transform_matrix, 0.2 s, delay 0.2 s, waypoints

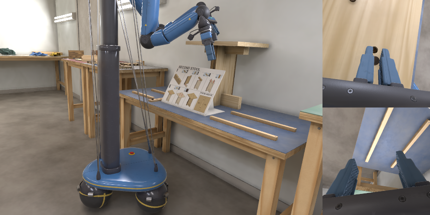R 295 -462 1045, 19 -24 -95, 72 69 -3, 67. L 564 -144 1191, 18 -63 -76, -96 -30 1, 14. Base. Camera -463 -1422 1089, 43 86 -26, 90 -44 4
right matrix: -0.662 0.724 0.192 0.295 0.683 0.689 -0.241 -0.462 -0.307 -0.028 -0.951 1.045; gripper: 0.067
left matrix: 0.233 -0.955 0.183 0.564 -0.719 -0.296 -0.628 -0.144 0.654 0.015 -0.756 1.191; gripper: 0.014
base: 0.000 0.000 0.000

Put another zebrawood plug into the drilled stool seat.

right matrix: -0.663 0.724 0.191 0.295 0.683 0.690 -0.241 -0.461 -0.306 -0.030 -0.952 1.046
left matrix: 0.233 -0.955 0.186 0.564 -0.717 -0.298 -0.631 -0.147 0.657 0.014 -0.753 1.176; gripper: 0.000
